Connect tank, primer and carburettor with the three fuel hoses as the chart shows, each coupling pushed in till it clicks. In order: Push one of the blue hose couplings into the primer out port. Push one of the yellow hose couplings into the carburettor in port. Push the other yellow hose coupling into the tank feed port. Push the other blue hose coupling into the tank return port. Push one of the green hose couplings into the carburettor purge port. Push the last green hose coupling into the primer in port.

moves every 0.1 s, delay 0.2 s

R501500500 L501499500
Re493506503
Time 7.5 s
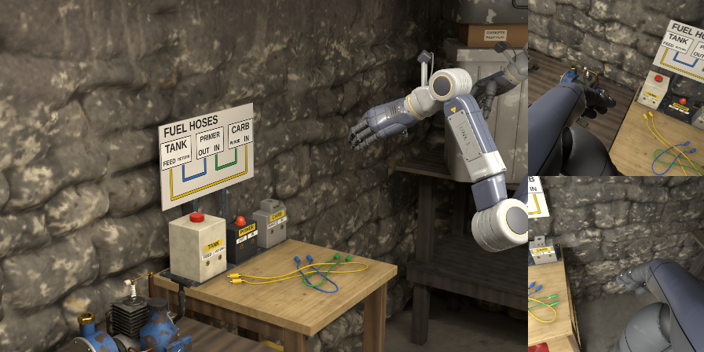C517 R651609776453586482467502595096t515488623i521606624m504606625r487607622l472604602e740590808 L567601668499571571600496505096t515512623i521394624m504394625r487393622l472396602e618630598

R501499499e485513507
Re482516508
Re486513506 L501500499
R502500500
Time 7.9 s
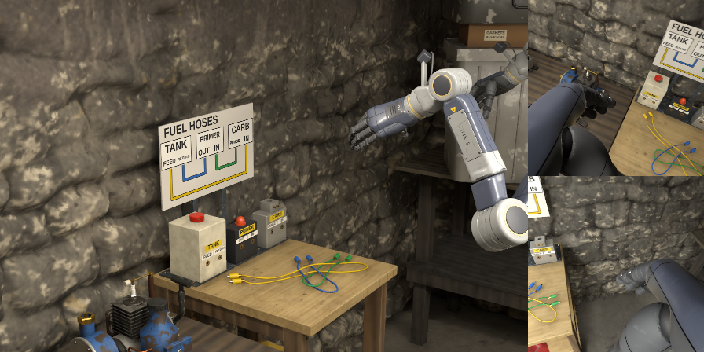C517 R651609776453586482467502594096t515488623i521606624m504606625r487607622l472604602e737593810 L567600668499571571600496505096t515512623i521394624m504394625r487393622l472396602e618630598

hold
hold
hold
hold
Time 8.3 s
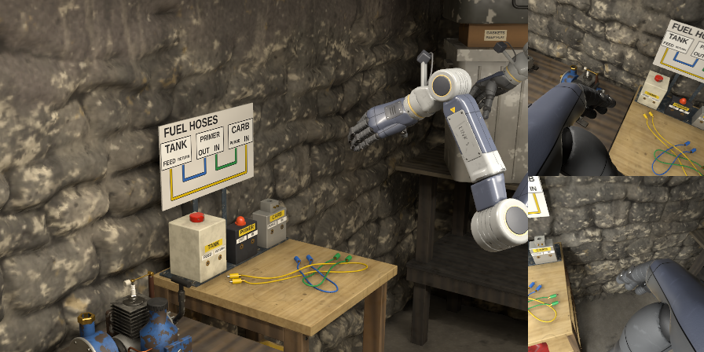C517 R651609776453586482467502595096t515488623i521606624m504606625r487607622l472604602e733596811 L566601668499571571600496505096t515512623i521394624m504394625r487393622l472396602e618630598

B502501500
B507505501
B515510503
L498501499 B523515505
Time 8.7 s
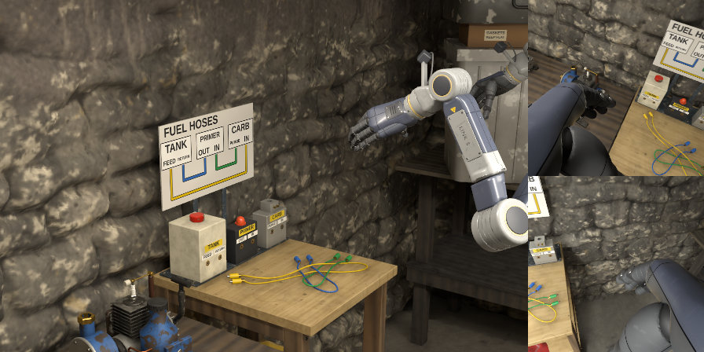C517 R651609776453586482467502595096t515488623i521606624m504606625r487607622l472604602e733596811 L566600668499571571600496505096t515512623i521394624m504394625r487393622l472396602e618630598

B531520507
B537525508
B543529509
B548532509
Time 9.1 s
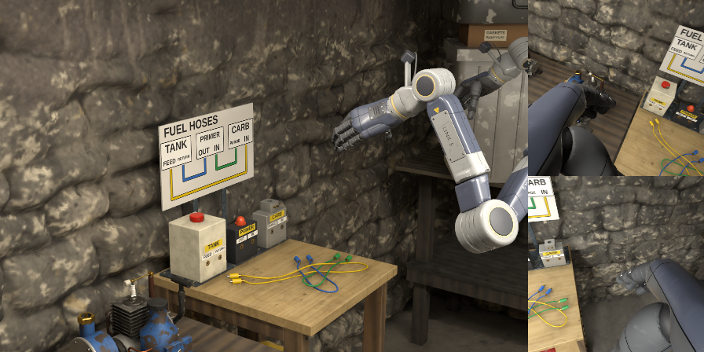C517 R639609774453586481466502594096t515488623i521606624m504606625r487607622l472604602e720596810 L557600665498571571600497507096t515512623i521394624m504394625r487393622l472396602e608630595

B552535510
B554537511
B556538512
B557538512
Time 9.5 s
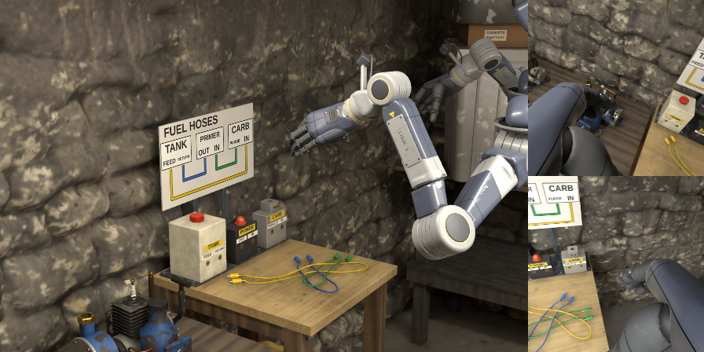C517 R612609768454586480463502593096t515488623i521606624m504606625r487607622l472604602e692596805 L532601656496571571599496510096t515512623i521394624m504394625r487393622l472396602e586630587

B557538511
B555537511
B552535511
B548532510
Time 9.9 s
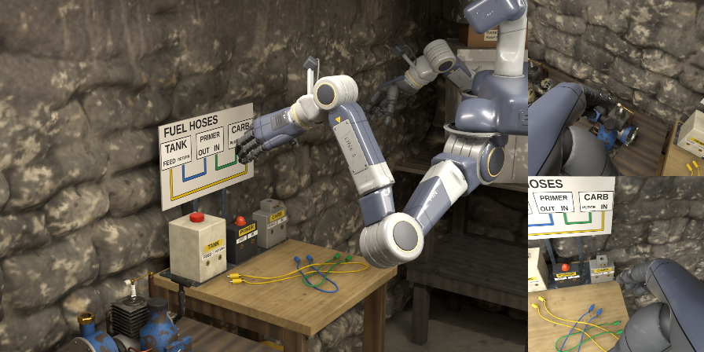C517 R575609757455587478460502592096t515488623i521606624m504606625r487607622l472604602e659596799 L500601642493571571599496514096t515512623i521394624m504394625r487393622l472396602e560630578

B544529509
B538525508
B532521506
B525516505
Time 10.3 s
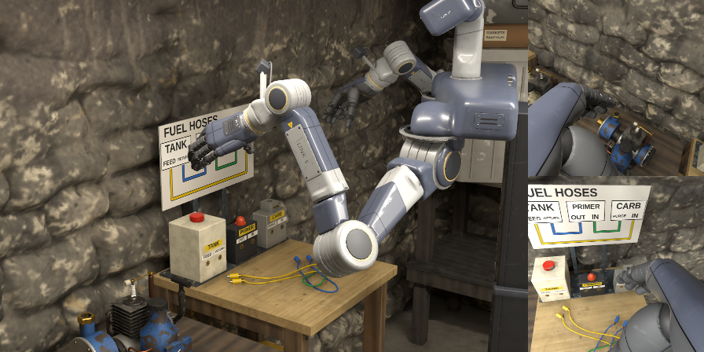C517 R551609749456587477457502590096t515488623i521606624m504606625r487607622l472604602e630596793 L479601633491570570599496516096t515512623i521394624m504394625r487393622l472396602e538630568

B517511504
B508506502
hold
hold
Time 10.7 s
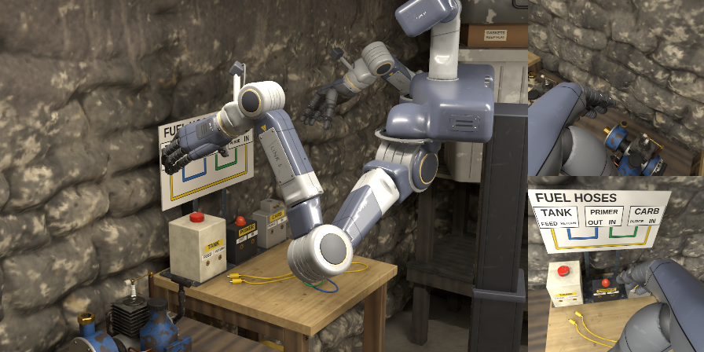C517 R536609744456587476456502590096t515488623i521606624m504606625r487607622l472604602e615596790 L466601626490570570598496518096t515512623i521394624m504394625r487393622l472396602e527630563

hold
hold
hold
hold
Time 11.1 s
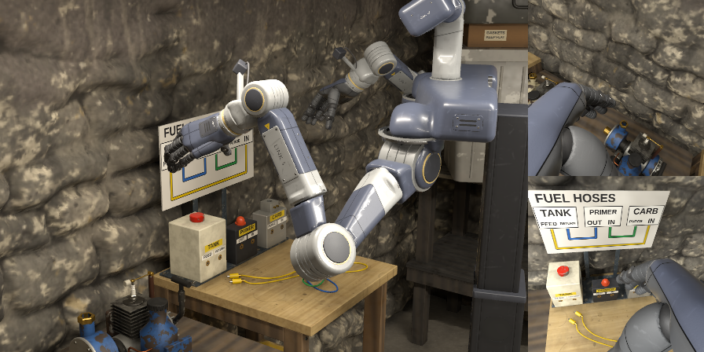C517 R538609745456586476456502590096t515488623i521606624m504606625r487607622l472604602e614596789 L468600627490571570598497518096t515512623i521394624m504394625r487393622l472396602e526630563

hold
hold
hold
hold
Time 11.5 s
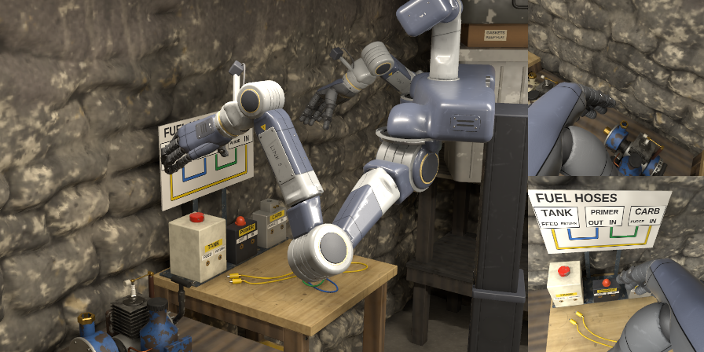C517 R536609745456587476456502590096t515488623i521606624m504606625r487607622l472604602e614596789 L466601627490571570598496518096t515512623i521394624m504394625r487393622l472396602e526630563

Rm500499500
Ri498500500m500485500r500492501l500499501
Ri496500500m500453485r500462496l502480507
Ri495500500m501446465r502438471l505448498
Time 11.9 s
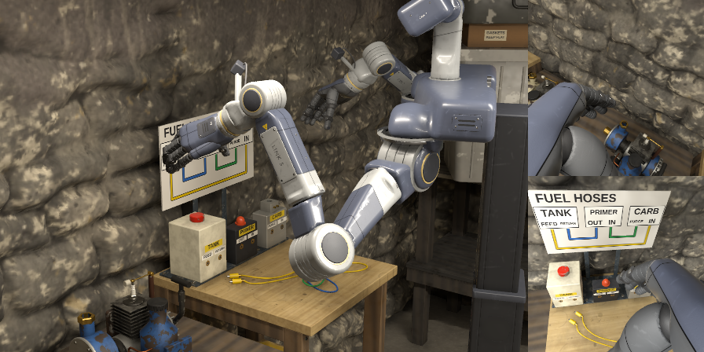C517 R537609745456586476456502590096t515488623i521606624m504606625r487607622l472604602e614596789 L467600627490571570598496518096t515512623i521394624m504394625r487393622l472396602e526630563

Rm502460454r502448450l507438471
Ri498500500m502484466r503476452l505461452
Rl502488465
Rm501499495l500501484
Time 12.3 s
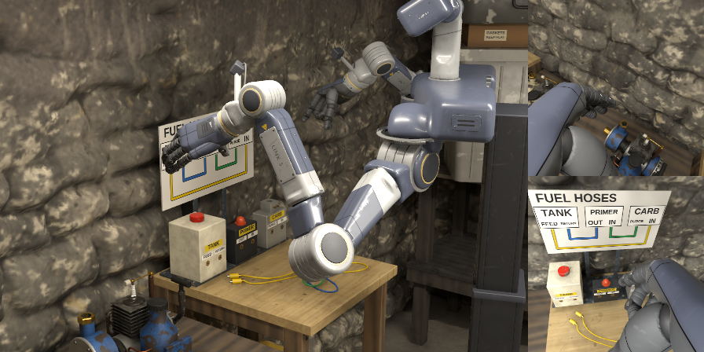C517 R536609745456586476456502590073t515488623i516604624m505548591r489544593l477550598e614596789 L466601627490571570598496518096t515512623i521394624m504394625r487393622l472396602e526630563

Rr500500498
R501503502t500508501i500492501l500501497e505499498
R500508506t500512501i500489501e516501498
R500509506t500513501i500488501e517501498
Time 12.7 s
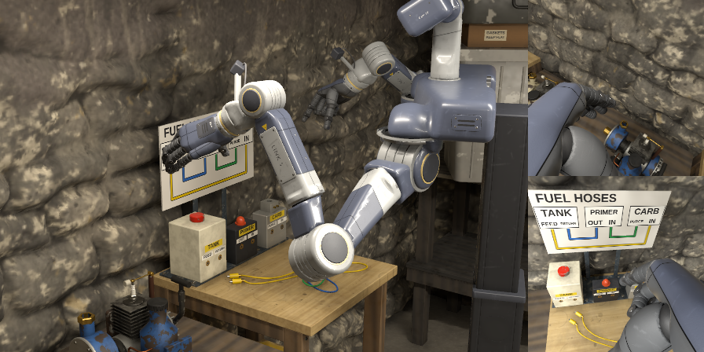C517 R536609745456587476456502590072t515488623i515605624m507544575r490540567l478539561e614596789 L466601627490571570598496518096t515512623i521394624m504394625r487393622l472396602e526630563

R501505503t500510497i500487491
Rt500511491i500486486
Rt501513483i501489484
Ri501490491
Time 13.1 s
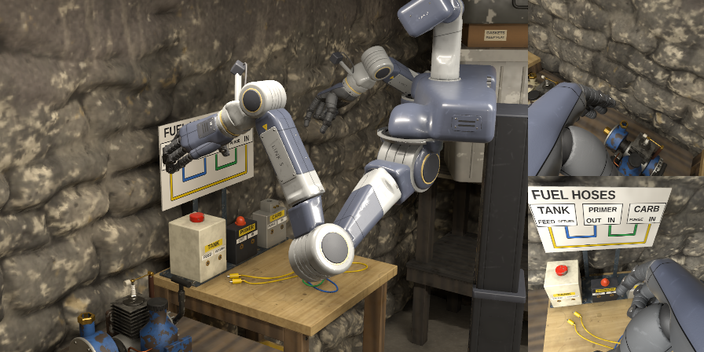C517 R536612747456586476456502590045t515505623i515585620m507544575r490540566l478539560e620596788 L467601627490571570598496518096t515512623i521394624m504394625r487393622l472396602e526630563

Rt500511491i501490496
R502499500t501510497i501493499
R503499500t501510499i501495500
R503499500t500502500i500496500
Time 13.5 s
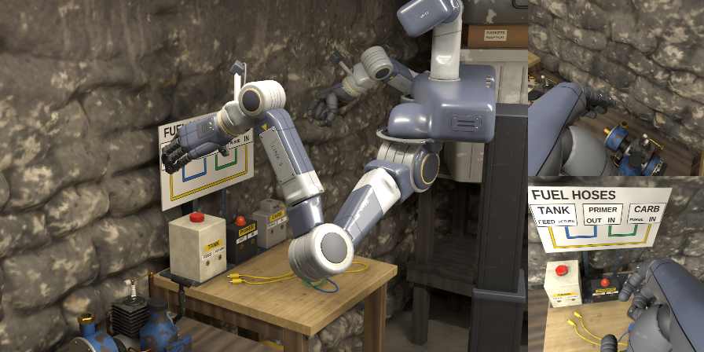C517 R536612747456586476456502590023t516519607i517571608m507544575r490540566l478539560e620596789 L466601627490571570598496518096t515512623i521394624m504394625r487393622l472396602e526630563

hold
Rt500499500
Rt500503500
Rt500501499i500498499m500500499r500500499l501500499
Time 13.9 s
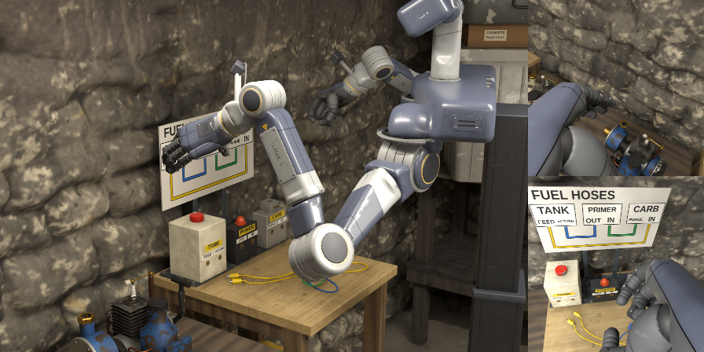C517 R536612747456586476456502590017t517524607i517567608m507544575r490540566l478539560e620596788 L467601627490571570598496518096t515512623i521394624m504394625r487393622l472396602e526630563

R501499500t500502500i500501500
R500498500499500501500i500501500
R498497499498499502500
R497496499498499503500r500500501
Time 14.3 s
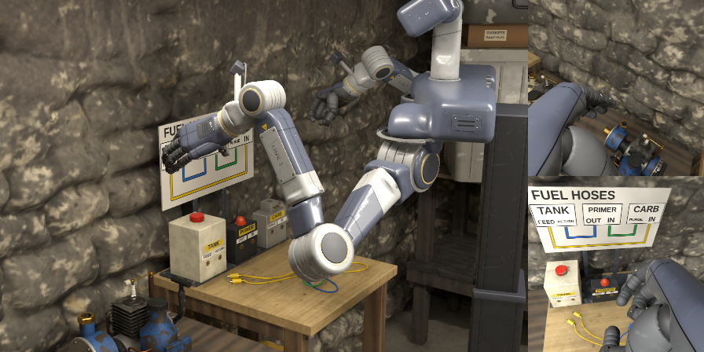C517 R536612747456586476456502590014t517526606i517566607m507544574r490540566l479539559e620596788 L466601627490571570598496518096t515512623i521394624m504394625r487393622l472396602e526630563

R495495499497499503500
R493494499496499504500
R492492499495499506500e495514502
R492491499494499507500e493517501
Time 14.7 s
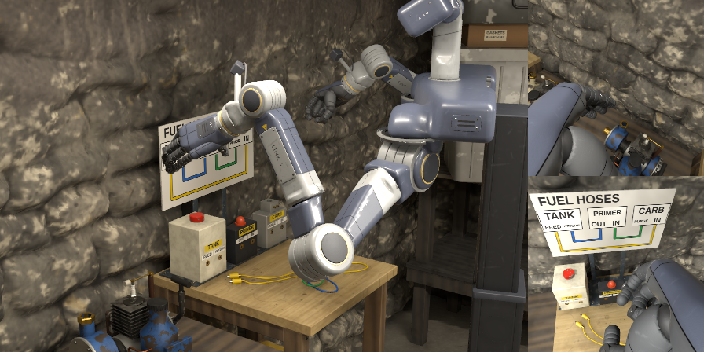C517 R534610746452583472454504589014t517527607i517567608m507544574r490540566l479539559e620598789 L466601627490571570598496518096t515512623i521394624m504394625r487393622l472396602e526630563

R490490500494499507500e492516501
R489488500493499507500e493516502
R488487501492498508500e492519500
R487487503491499510500e493521498
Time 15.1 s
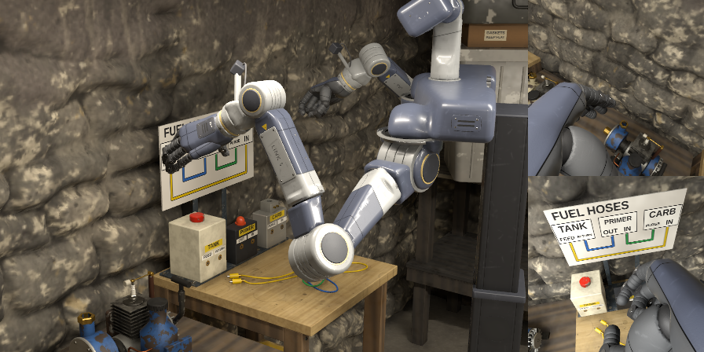C517 R529606746445575464452507588014t517527607i517567608m507544574r490540566l479539559e617605789 L466600627490571570598496518096t515512623i521394624m504394625r487393622l472396602e526630563

R486486504491499510500e491522498
R486485506490499511500e490524496
R486485508489500511500e491526496
R486486511489501511500e491528495
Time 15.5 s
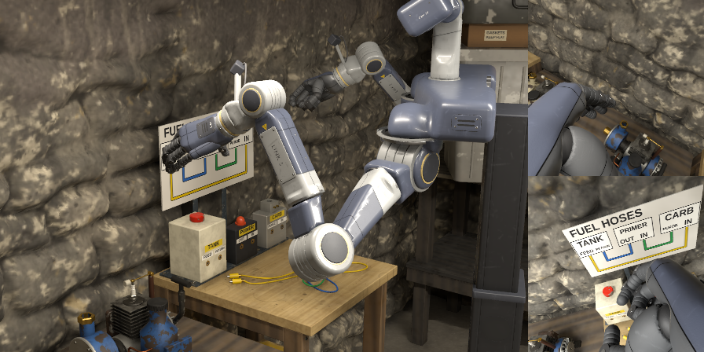C517 R522599747436562454449512585014t517527607i517567608m507544574r490540566l479539559e614613789 L466601627490571570598496518096t515512623i521394624m504394625r487393622l472396602e526630563

R486487513488501511500e489529493
R485487516488501512500e488531491
R485489518487502512500e488531489
R485492520486503512500e488532486
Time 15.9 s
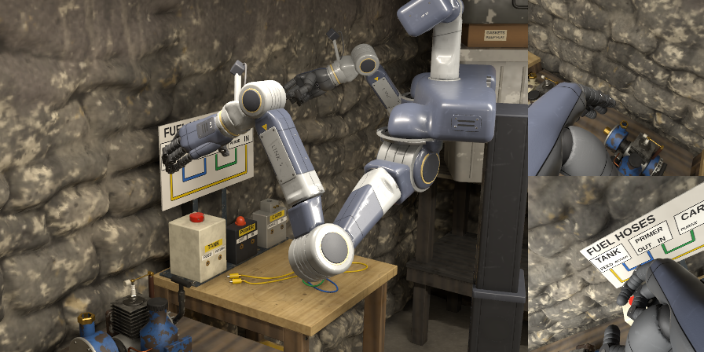C517 R515593752427541445447518583014t517527607i517567608m507544574r490540566l479539559e610625787 L466601627490571570598496518096t515512623i521394624m504394625r487393622l472396602e526630563

R486495521486504512500e488533483
R487498521485504512500e487533480
R487500521484504512500e486533478
R488501519483505512500e485532476
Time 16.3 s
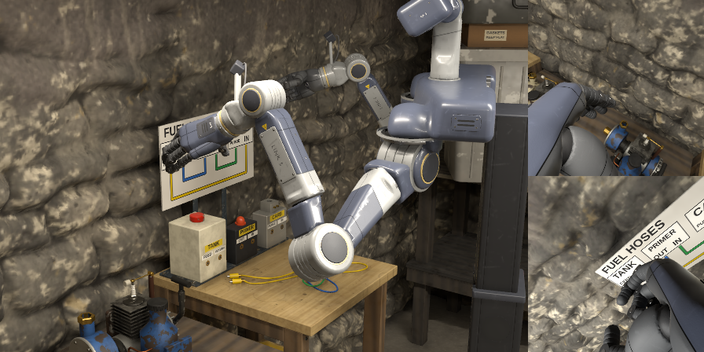C517 R508589761420516443447525581014t517527607i517567608m507544574r490540566l479539559e604639781 L466601627490571570598496518096t515512623i521394624m504394625r487393622l472396602e526630563

R490502515481505512500e485532472
R492503511480505513500e486531468
R494503508478504513500e487531465
R498503504476504514500e488529462
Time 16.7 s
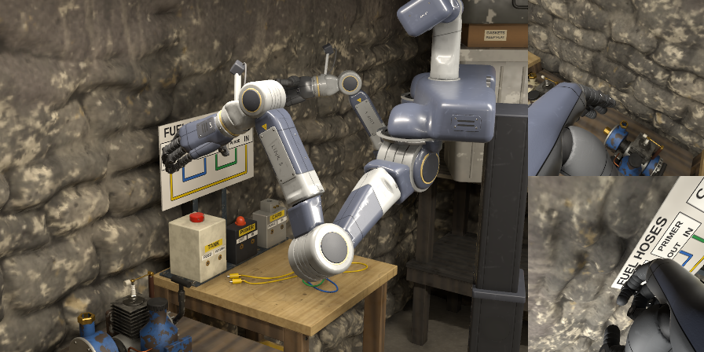C517 R502588769416486448447536576014t517527607i517567608m507544574r490540566l479539559e598653771 L466601627490571570598496518096t515512623i521394624m504394625r487393622l472396602e526630563

R502504502475504514500e490528458
R505506501474504514500e494526455
R508509502473504513500e498523453
R512512502473504513500e503520452
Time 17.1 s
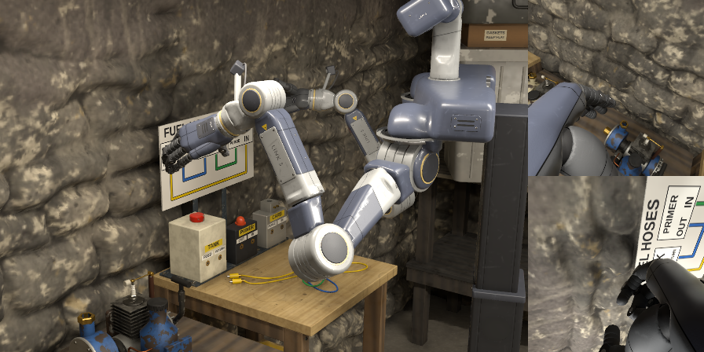C517 R501589772420452464442550564014t517527607i517567608m507544574r490540566l479539559e593666754 L466601627490571570598496518096t515512623i521394624m504394625r487393622l472396602e526630563

R513516503472505514500e509517452
R514519505471505516500e514514453
R513517506471503519500e517509458
R510513508474502521500e515505469
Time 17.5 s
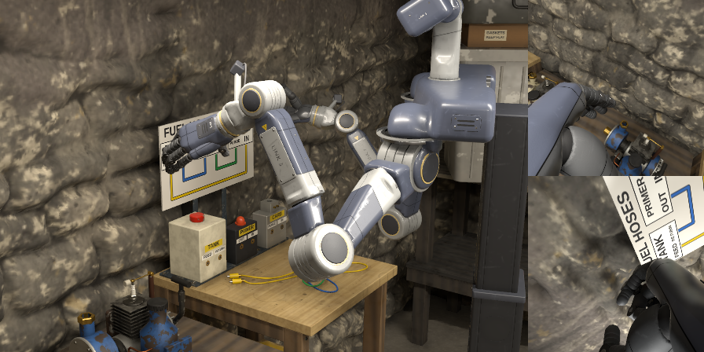C517 R506594774432427495433560545014t517527607i517567608m507544574r490540566l479539559e594675734 L466601626490571570598496518096t515512623i521394624m504394625r487393622l472396602e526630563

R506509510478502522500e511502481
R504507512481502523500
R503507515481503523500
R504511517481504523500
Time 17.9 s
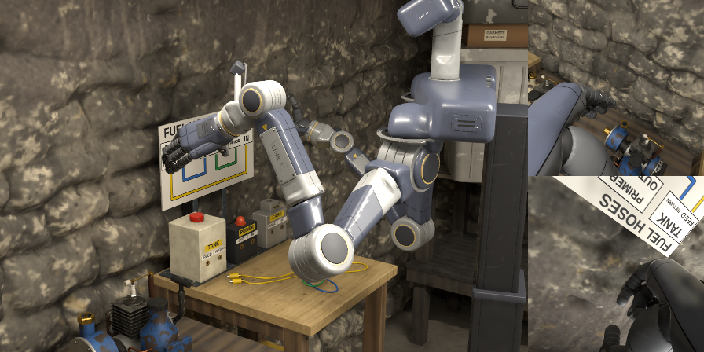C517 R510599779458413527417548527014t517527607i517567608m507544574r490540566l479539559e600677719 L466601626490571570598496518096t515512623i521394624m504394625r487393622l472396602e526630563

R505515517482505523500
R507521519481507521500
R508527520481508520500
R510534520480510519500
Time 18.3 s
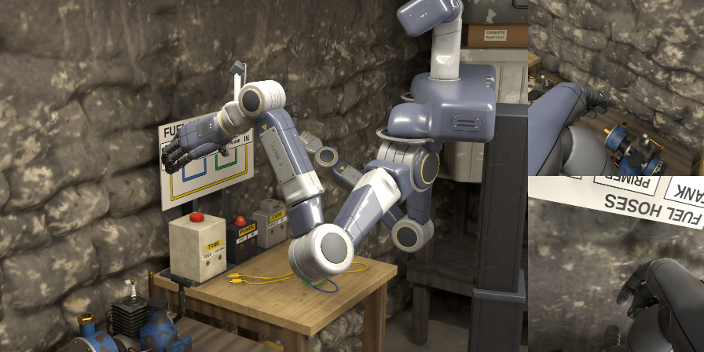C517 R512603786487414549406527522014t517527607i517567608m507544574r490540566l479539559e600677718 L466601627490571570598496518096t515512623i521394624m504394625r487393622l472396602e526630563

R511540518480511518500
R513546515480513517500
R515550511480515515500
R516553506480517513500
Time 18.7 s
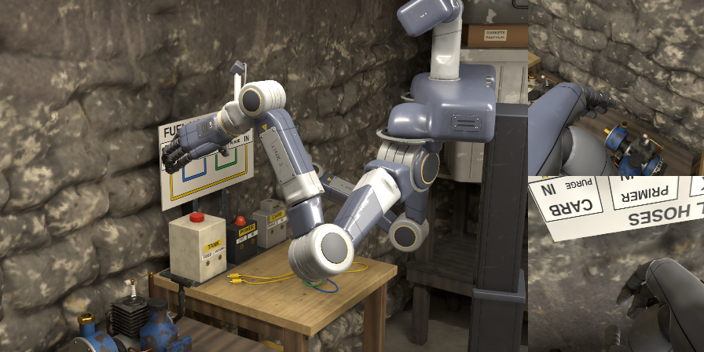C517 R517619795518432571405507531014t517527607i517567608m507544574r490540566l479539559e598677718 L466601626490571570598496518096t515512623i521394624m504394625r487393622l472396602e526630563

R518555500480518511500
R521557494481520510500e488498504
R523556488482521509500
R526555483483522510500
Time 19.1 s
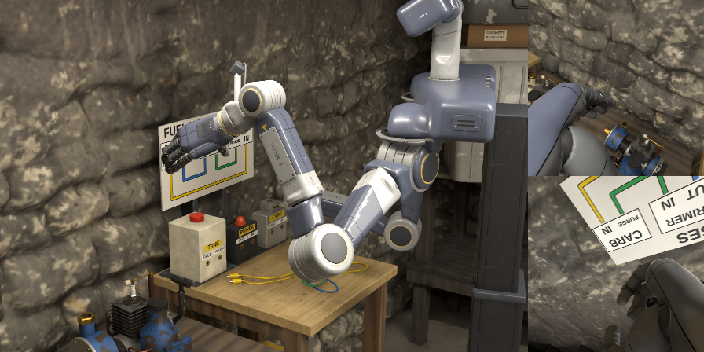C517 R525643798548461579414500552014t517527607i517567608m507544574r490540566l479539559e594677719 L466601626490571570598496518096t515512623i521394624m504394625r487393622l472396602e526630563

R527554478484524513500
R527553475486526518500
R522546477491525525500
R514535485497522529500
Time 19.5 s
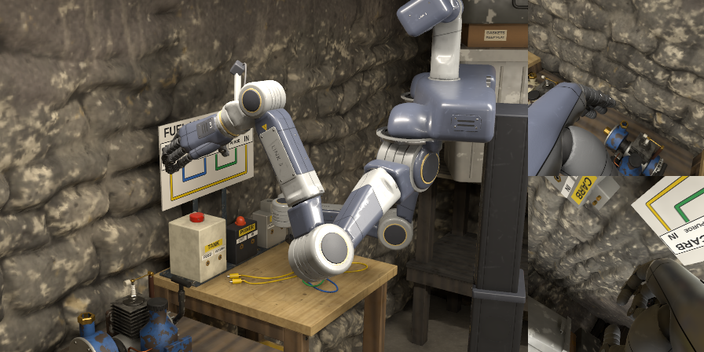C517 R538672788579493561439504579014t517527607i517567608m507544574r490540566l479539559e589676719 L466601626490571570598496518096t515512623i521394624m504394625r487393622l472396602e526630563

R506526494502518531500e483495496
R501520500505515531500e485496495
R498517502506513530500e487496496
R496515505507513530500e488496497
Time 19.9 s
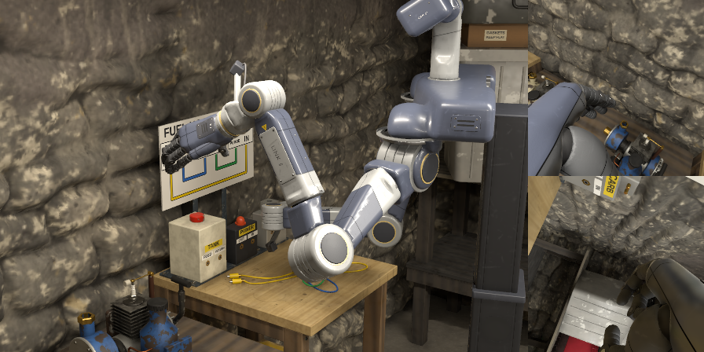C517 R543687781589527538464488593014t517527607i517567608m507544574r490540566l479539559e582674718 L466601626490571570598496518096t515512623i521394624m504394625r487393622l472396602e526630563

R495513506508513529500e489496497
R494512507508513528500e490496497
R494510507509513527500e490496497
R494510506509514526500e491496497
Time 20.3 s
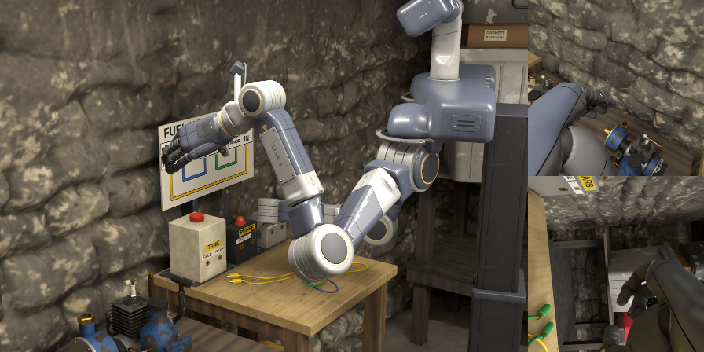C517 R540695782576560526493468594014t517527607i517567608m507544574r490540566l479539559e577673717 L466601626490571570598496518096t515512623i521394624m504394625r487393622l472396602e526630563

R494509506508514525500e491496497
R494508505508514523500e491496497
R495508505508514522500e492496497
R495507504508514521500e492496497
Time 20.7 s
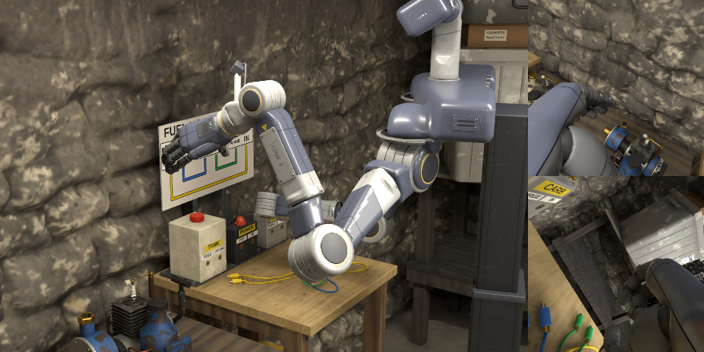C517 R536701785552582522527459587014t517527607i517567608m507544574r490540566l479539559e573671715 L466601626490571570598496518096t515512623i521394624m504394625r487393622l472396602e526630563

R496507503507514520500e493496497
R496507503506514519500e493496497
R497506503506514518500e492496498
R497505502506514516500e493496498
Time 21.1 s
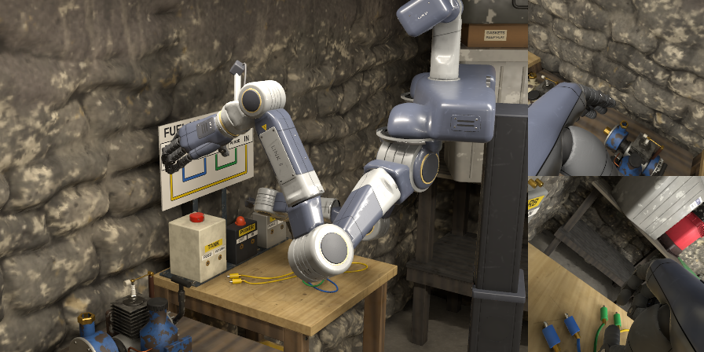C517 R532705787527593525560464571014t517527607i517567608m507544574r490540566l479539559e570670714 L466601626490571570598496518096t515512623i521394624m504394625r487393622l472396602e526630563

R498505502506513515500e493496498
R498505501505512514500e494496498
R498504501504512513500e494497498
R499504501504512511500e493497498
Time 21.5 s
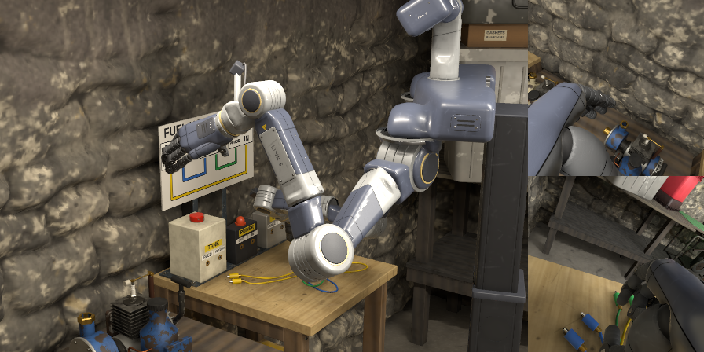C517 R530707788510595530580475554014t517527607i517567608m507544574r490540566l479539559e568668713 L466601626490570570598496518096t515512623i521394624m504394625r487393622l472396602e526630563

R499504500504511510500
R499503500503510510500
R500503500503509509500
R500503500503508507500
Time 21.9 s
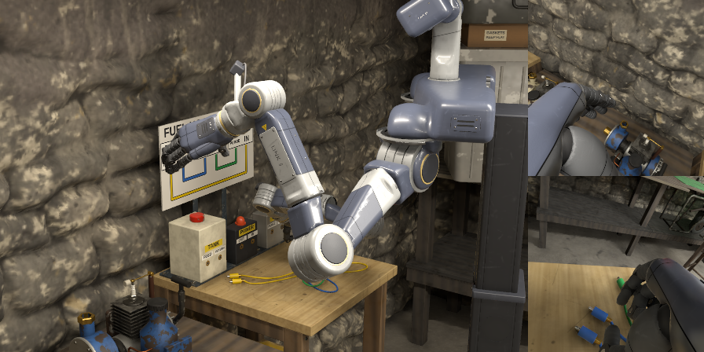C517 R528709788500594535592486538014t517527607i517567608m507544574r490540566l479539559e566667712 L466601626490571570598496518096t515512623i521394624m504394625r487393622l472396602e526630563

R500502500502507506500
R500502500501506506500
R501502500501505505500
R501501500501504503500e496496498
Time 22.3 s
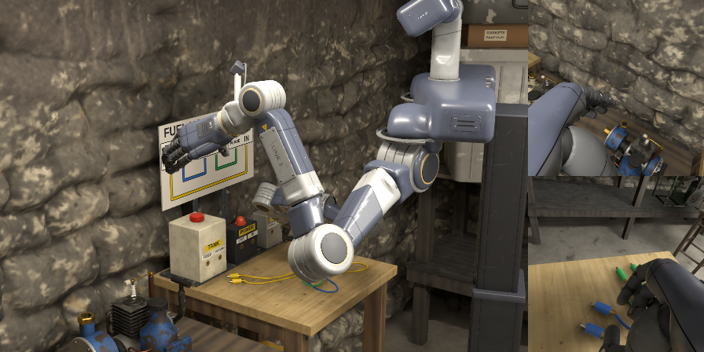C517 R527710788494592539596495526014t517527607i517567608m507544574r490540566l479539559e565667712 L466601626490571570598496518096t515512623i521394624m504394625r487393622l472396602e526630563

R501501500501504503500
hold
hold
hold
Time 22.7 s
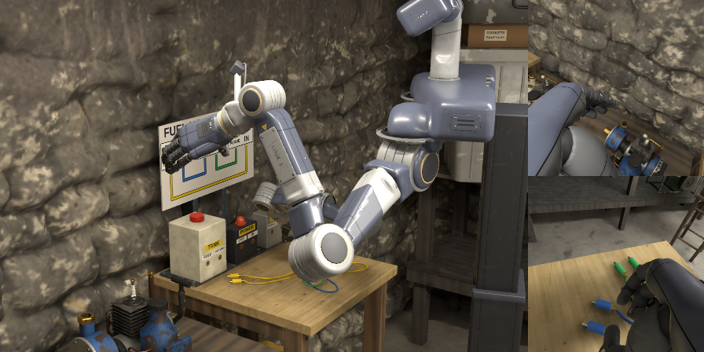C517 R527711788492591541598500520014t517527607i517567608m507544574r490540566l479539559e564666711 L466601626490571570598496518096t515512623i521394624m504394625r487393622l472396602e526630563

R501505502500499500500
R500510504500497500500
R500514504501496501500
R501515503500496501500
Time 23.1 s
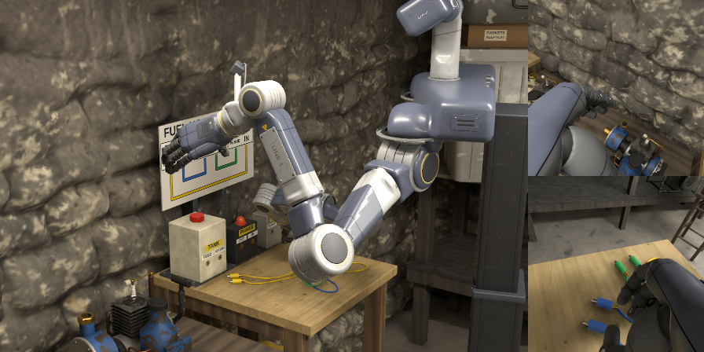C517 R527712788492591541598500520014t517527607i517567608m507544574r490540566l479539559e564666711 L466601626490571570598496518096t515512623i521394624m504394625r487393622l472396602e526630563

R502516502500496500500
R501516502500497500500
R501516502500497500500
R501515502500497500500
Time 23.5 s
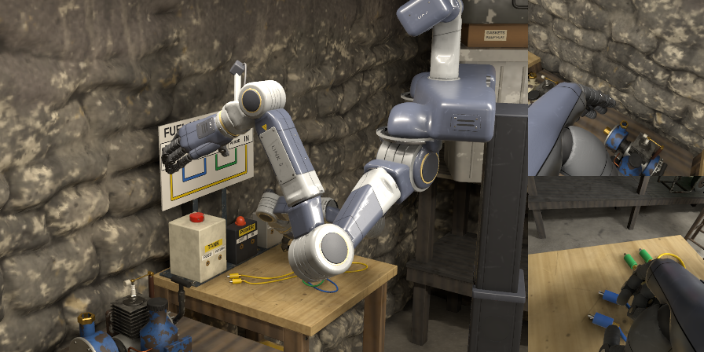C517 R527720789489591541596500527014t517527607i517567608m507544574r490540566l479539559e566667712 L466601626490571570598496518096t515512623i521394624m504394625r487393622l472396602e526630563

R501514501
R501512500500499500500
R500509500
R498507499
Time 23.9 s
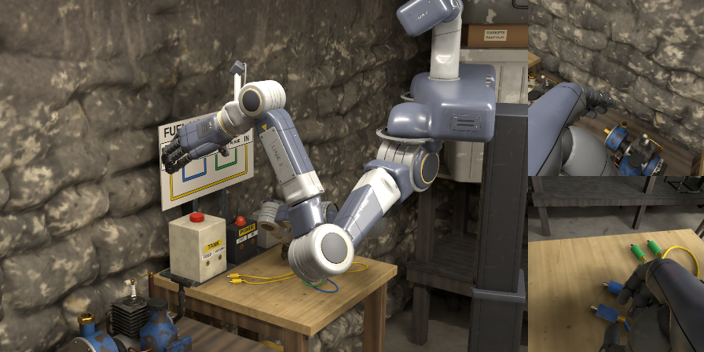C517 R527725790488591541596500529014t517527607i517567608m507544574r490540566l479539559e567668713 L466601626490571570598496518096t515512623i521394624m504394625r487393622l472396602e526630563

R496506499
R496505499
R498503499
R500503500i500499500
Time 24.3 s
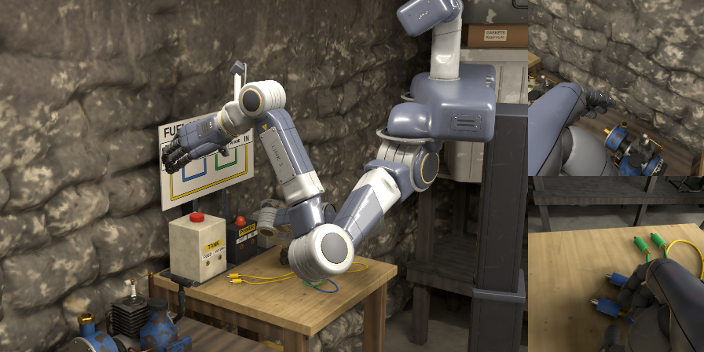C517 R525729789488591541595500530014t517527607i517567607m507544574r490540566l479539559e566667714 L466601626490571570598496518096t515512623i521394624m504394625r487393622l472396602e526630563

Rl500500501
hold
hold
Rl500499500
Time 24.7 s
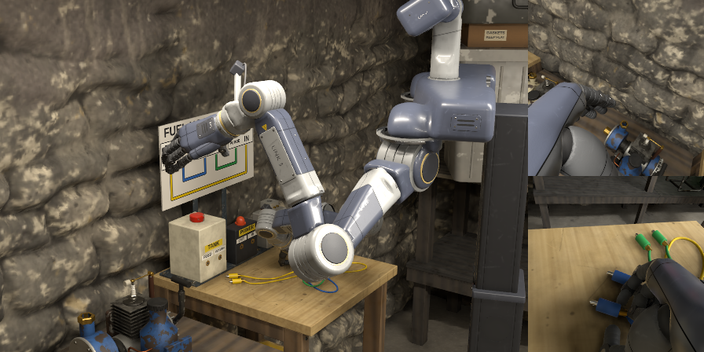C517 R525730789488591541595500530013t517527607i517567608m507544574r490540566l479539560e565666714 L466601626490571570598496518096t515512623i521394624m504394625r487393622l472396602e526630563

hold
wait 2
R501501501t501505499i501495500
Rl500501500
Rt500504500i500495500
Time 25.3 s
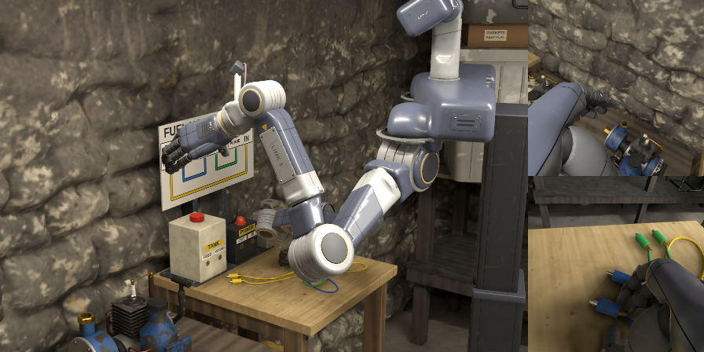C517 R525730789488591541595500530013t517527607i517567608m507544574r490540567l479538560e565666714 L466601626490571570598496518096t515512623i521394624m504394625r487393622l472396602e526630563

R501500500t500502500i500495500
Ri501495500
Rt500502500i501495500
Rt500500499i500498499r500500499
